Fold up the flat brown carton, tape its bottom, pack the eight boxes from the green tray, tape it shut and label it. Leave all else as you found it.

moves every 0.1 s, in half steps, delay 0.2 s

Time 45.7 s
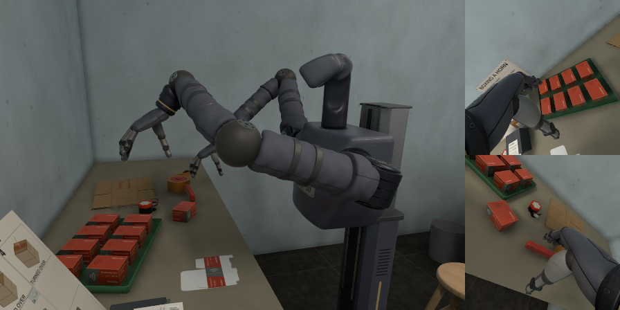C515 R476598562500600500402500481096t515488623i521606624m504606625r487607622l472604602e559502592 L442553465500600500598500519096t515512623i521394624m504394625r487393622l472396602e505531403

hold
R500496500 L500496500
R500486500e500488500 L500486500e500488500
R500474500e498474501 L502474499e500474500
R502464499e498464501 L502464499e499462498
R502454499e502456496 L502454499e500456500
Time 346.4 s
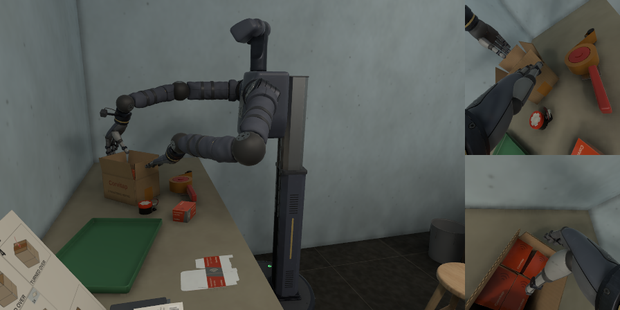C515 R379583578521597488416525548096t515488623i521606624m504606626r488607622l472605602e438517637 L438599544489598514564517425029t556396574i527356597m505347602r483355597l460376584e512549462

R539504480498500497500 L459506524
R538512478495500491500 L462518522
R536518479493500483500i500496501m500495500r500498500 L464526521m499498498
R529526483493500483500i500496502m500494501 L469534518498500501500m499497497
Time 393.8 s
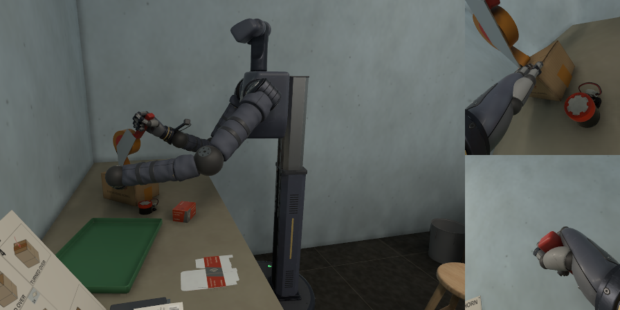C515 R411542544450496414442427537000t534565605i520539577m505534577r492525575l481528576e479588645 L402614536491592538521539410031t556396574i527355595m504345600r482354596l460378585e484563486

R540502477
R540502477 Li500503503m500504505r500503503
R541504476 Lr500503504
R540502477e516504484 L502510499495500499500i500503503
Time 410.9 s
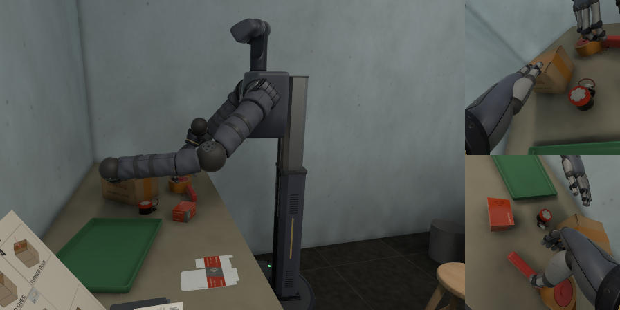C515 R454602561512599508417514446070t515505624i520589625m504589625r488590622l472592608e465578647 L404603518491593536522537410029t556396574i527357597m504348603r482355597l460378585e487557478

hold
hold
R464476526495504512500t500505500i501495500m500496500r500496500l500496501 L497486502496496498500
R428454551490510527500t500513500i501487500m500488500r500489500l500488501e477476560 L494470501491494496500e501478486
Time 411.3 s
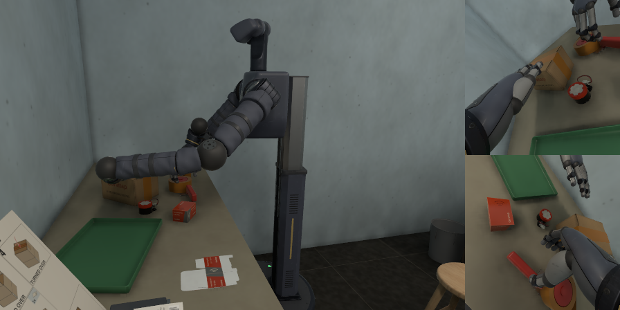C515 R454602562512599508417514446070t515505624i520589625m504589625r488590622l472592608e465578647 L404602516491593536522537410029t556396574i527357597m504347602r482355598l460378585e487557478

R415446561489512532500t500513500i500487500m500488500r500489500l500488500e478470569 L491462505489494497500e500474484
R415450561489512529500t500511500i500489500m500488500r500488500l500490499e487474568 L492462507489494497500
R414460562489512529500t501507500i500496500m500498500r500494500l500496500e496478572 L493464504491492496500
R411470561490512531500t500499500i500498500m500498500l500497500e504480574 L491464501491492496500
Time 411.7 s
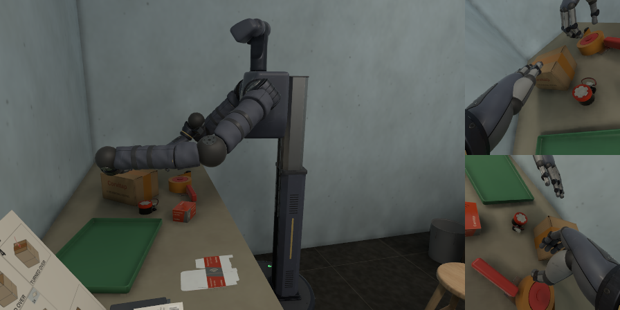C515 R436591573491600500412492453043t515518624i521575625m504576625r488577622l473578609e461572661 L402595516493595529527530408029t556396574i527357597m504347602r482355598l460378585e487552475

R407482563489512532500t500501500i500498500m500498500r500498500e513484574 L490466503491494496500
R407490566488512530500t501515497i500491499m500494499l500499500e521488571 L487466505491494496500
R405496567489512529500t500502500i500499500m500498500e523490563 L485466506489492497500
R406496564490512531500t501506499i500497500m500497500e525492555 L483468507488492495500
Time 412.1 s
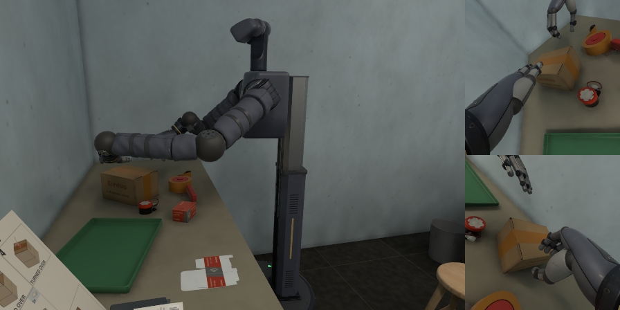C515 R415586587468594494413468463033t515524624i521570625m504572625r488573622l472575609e463569677 L400588516494597521533522408029t556396574i527357597m504347602r482355598l460378585e485547474

R406496564490512531500t500493501i500504500m500501500e525494546 L480470505488492495500
R406496564488512530500i500503500m500501500e524498537 L476472507489494497500
R407498566488512530500e522502526 L473476509491494496500
R407498566489512532500e520508514 L470478508491492496500
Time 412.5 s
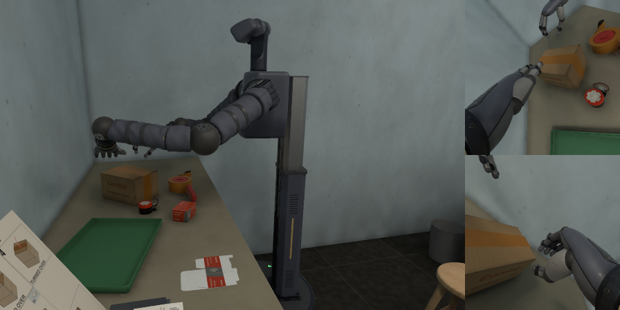C515 R393585601447584490420446474033t515523624i521571625m504572625r488573622l472575609e468567688 L395581517496599512538513409029t556396574i527357597m504347602r482355598l460378585e480543475

R406498564489512532500e515512503 L468482509489492497500
R405498563489512529500e510518489 L467484508489494497500
R405496563488512530500e505522476 L467484508491494496500
R412498559489512529500e500524468 L470486508491494496500
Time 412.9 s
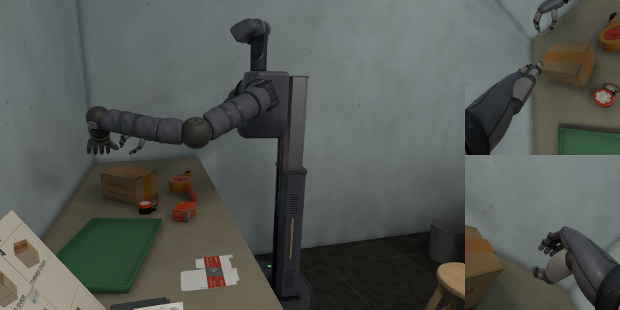C515 R371583616428569490433427486036t515521624i521573625m504572625r488573622l472575609e471569689 L388577519499600505544505410029t556396574i527357597m504347602r482355598l460378585e473539480

R447500536494508517500 L482492506
R484500509 L496496500497498499500
L502498499
hold
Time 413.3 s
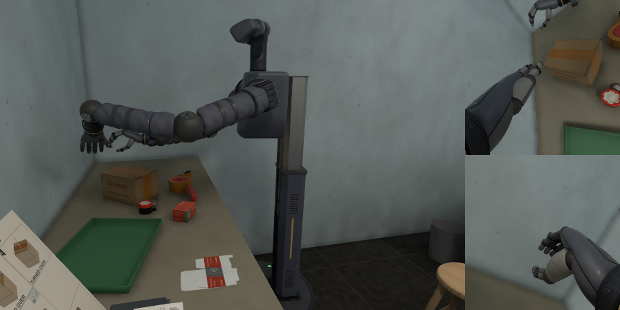C515 R358583624419558491442419493036t515521624i521573625m504572625r488573622l472575609e471572685 L384575520501600500546500411029t556396574i527357597m504347602r482355598l460378585e469536483

hold
hold
B499500503
B496500512
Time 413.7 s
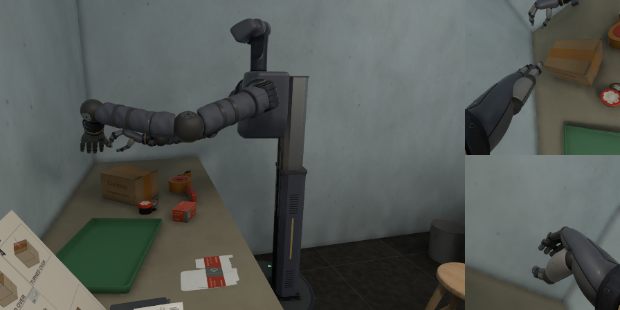C515 R358583624419558491443418493036t515521624i521573625m504572625r488573622l472575609e471572685 L384575520501600500547500411029t556396574i527357597m504347602r482355598l460378585e469536483

R502498499 B491500524
R502496496 L504498495 B485500536
L506498494501500502500 B481499547
R505496497 B478499558
